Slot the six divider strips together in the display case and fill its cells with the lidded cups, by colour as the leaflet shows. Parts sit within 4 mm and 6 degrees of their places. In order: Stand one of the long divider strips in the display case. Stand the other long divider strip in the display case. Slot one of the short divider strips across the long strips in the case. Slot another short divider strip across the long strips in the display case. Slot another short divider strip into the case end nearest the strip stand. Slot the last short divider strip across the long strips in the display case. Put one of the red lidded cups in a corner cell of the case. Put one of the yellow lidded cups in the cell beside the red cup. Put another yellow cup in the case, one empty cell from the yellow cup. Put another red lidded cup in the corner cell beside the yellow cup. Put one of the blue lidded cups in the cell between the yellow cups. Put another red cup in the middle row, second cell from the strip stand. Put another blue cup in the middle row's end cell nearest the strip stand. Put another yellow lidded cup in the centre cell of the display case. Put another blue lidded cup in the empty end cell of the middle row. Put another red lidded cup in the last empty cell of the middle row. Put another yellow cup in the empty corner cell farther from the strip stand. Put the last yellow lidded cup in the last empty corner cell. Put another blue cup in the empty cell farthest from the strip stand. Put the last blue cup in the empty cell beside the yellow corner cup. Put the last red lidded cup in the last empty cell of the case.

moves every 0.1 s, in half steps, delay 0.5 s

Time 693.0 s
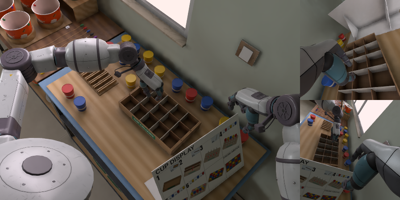C557 R583694361499600500464500593048t522511653i522604655m508555593e600688237 L510759427510599495411511545015t521467653i523417655m509446586e373706424

L465504611502480507500e514494504
L467504613502478507500e516494502
L467508611505478505500e520496503
L470520600503480505500e522504502
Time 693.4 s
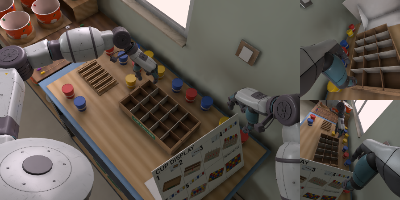C557 R583694361500600500464500593048t522511653i522604655m508555593e600688237 L503756449507600497406508532035t521481653i521403654m509446592e371703424

L475534582503484505500e524510502
L485544552503488505500
L493544527503492503500
L500530508
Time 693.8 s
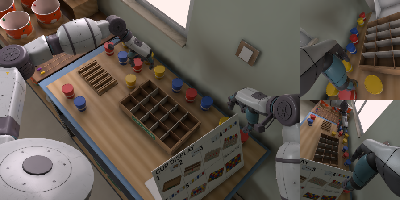C557 R583694361500600500464500593048t522511653i522604655m508555593e600688237 L496756472504600498402504518047t521488653i521395654m509446593e373702424

L500510500502498501500
L501500498
hold
hold
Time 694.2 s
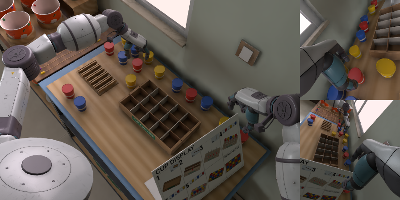C557 R583694361500600500464500593048t522511653i522604655m508555593e600687237 L491762489501600499400501507047t521488653i521395654m509446593e377704425

L502518499t500494500i500504500
L503534497t500493500i500505500
L503538497i500505500
L502524501t500496500i500505500
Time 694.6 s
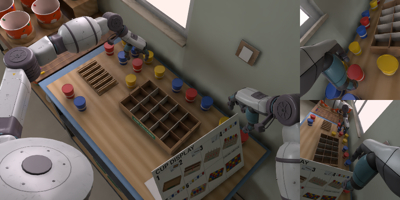C557 R583694361500600500464500593048t522511653i522604655m508555593e600687237 L490765490500600500400500505047t521488653i521395654m509446593e378705424

L500510500t500497500i500505500
Lt500497500i500505500
Lt500497500i500505500
Lt500501500i500501500
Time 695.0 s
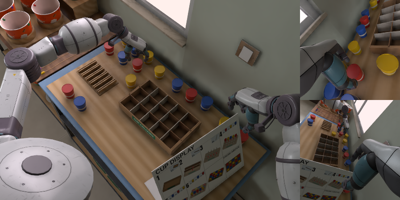C557 R583694361500600500464500593048t522511653i522604655m508555593e600687237 L491767490500600500400500505043t521485653i521397654m509446593e378707424

Lt500498500i500502500m500500499
L500488500t501495500i501505500m500500496e501488502
L500468500e499478502
L504440493t501493499i501506499m500500496e496466501
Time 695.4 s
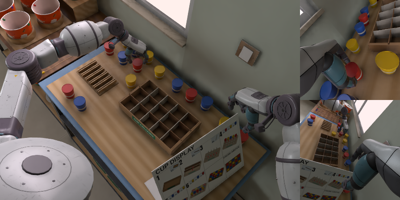C557 R583694361500600500464500593048t522511653i522604655m508555593e600687237 L491772489500600500400500505034t521480653i521404655m509446593e378709424

L509418482500498500500i500506499m500500496e490458499
L516412463m500500496e484456498
L523424442t500494500m500500496e480462497
L530446425498498499500m500500496e480466497
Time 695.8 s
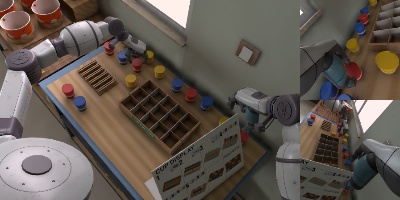C557 R583694361500600500464500593048t522511653i522604655m508555593e600687237 L491771489500600500400500505033t521480653i521406655m509446591e378708424

L535468414
L538484409m500499498
L539496405500498500500
L538502409e498484499
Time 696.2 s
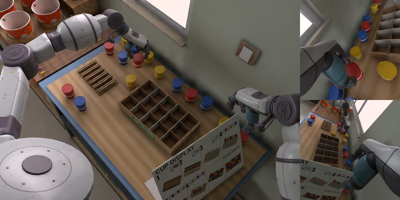C557 R583694361499600500464500593048t522511653i522604655m508555593e600688237 L493757486500600500400500504031t522478653i522407654m509446585e376701424

L534508416e499482498
Re500500500 L528512433498500499500
L520516456498498499500
L508524475
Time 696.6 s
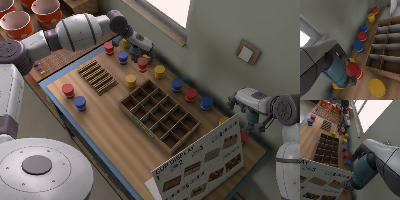C557 R583694361499600500464500593048t522511653i522604655m508555593e600687237 L499749469500600500400500503031t522477653i522407654m509446581e372695424

L506508493
hold
hold
hold
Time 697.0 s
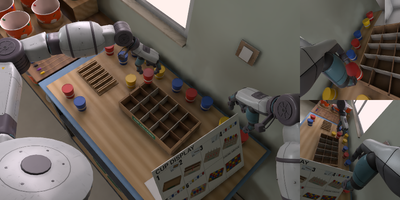C557 R583694361500600500464500593048t522511653i522604655m508555593e600686236 L506749453500600501400500502031t522477653i522407654m509445581e372692423

L500524500e500502500
L498550499
L498570499
L498570501
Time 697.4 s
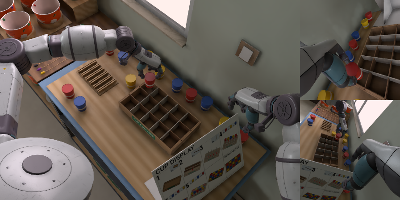C557 R583694361499600500464500593048t522511653i522604655m508555593e600688237 L507753450500600500400500501031t522477653i522407654m509445581e372694424

L499560502
L500546500e502516501
L500528500
L500516500
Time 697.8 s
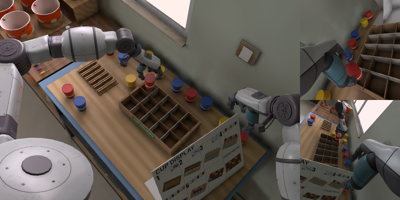C557 R583694361500600500464500593048t522511653i522604655m508555593e600687237 L507757449500600500400500501031t522477653i522407654m509445581e373695424

L500506500
hold
hold
hold
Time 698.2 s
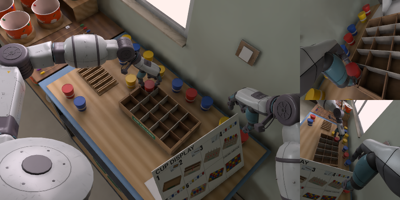C557 R583694361500600500464500593048t522511653i522604655m508555593e600687237 L507769450500600500400500501031t522477653i522407654m509445581e373701424

L500500500t500498500i501503500
L500498500t500499500i500499500
Lt500501500
hold
Lt500501500i500499500
L500496500t500502500
L500476500t500506500i500495500m500500501
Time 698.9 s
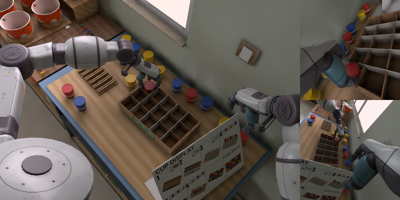C557 R583694361500600500464500593048t522511653i522604655m508555593e600687237 L507771449500600500400500501031t521477653i522407654m509445581e373701424

L500456506502502501500t500508500i500492500m500501506
L499450537504510499500t500508500i500492500m500500507
L497462574508518500500i500495500m500500507e520496501
L497478600511522499500m500500506e538508506
L499490607513524499500e548514506
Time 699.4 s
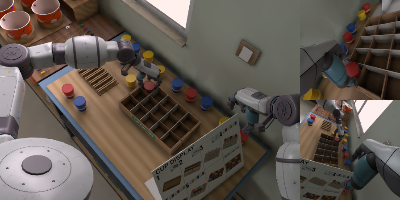C557 R583694361500600500464500593048t522511653i522604655m508555593e600687237 L507770449500600500400500501035t521480653i522405655m509445581e373701424

L497500609513524499500e552522505
L499498609513524497500m500500501e559518503
L497500609513524497500
L497502607513524497500
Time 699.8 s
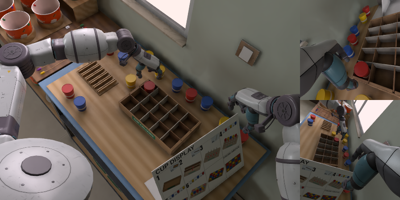C557 R583694361500600500464500593048t522511653i522604655m508555593e600687236 L507761459501600504400500509047t521488653i522396655m509445589e374699424

L497508600513522499500
L498512588511518499500
L499522562509514498500
L499526537506508500500
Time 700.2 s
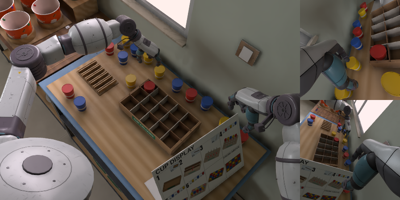C557 R583694361500600500464500593048t522511653i522604655m508555593e600688237 L507761481504599511403501526048t521489653i521396655m509446592e385703425

L500518516506504500500
hold
L500500500502500501500
hold
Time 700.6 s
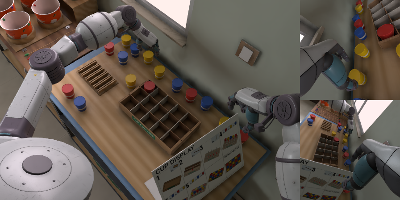C557 R583694361500600500464500593048t522511653i522604655m508555593e600688237 L506763501508598517408501540048t521489653i521396655m509446592e402707424

hold
L501516498t500497500i500504500
L497530497t500495500i500505500e496508501
L497534497499500502500i500505500
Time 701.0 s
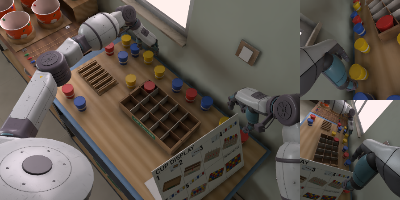C557 R583694361500600500464500593048t522511653i522604655m508555593e600688237 L506766504509598519409500542048t521489653i521396655m509446592e408709423

L498522499t500496500i500505500
L500512500t500496500i500505500
Lt500496500i500505500
Lt500496500i500505500
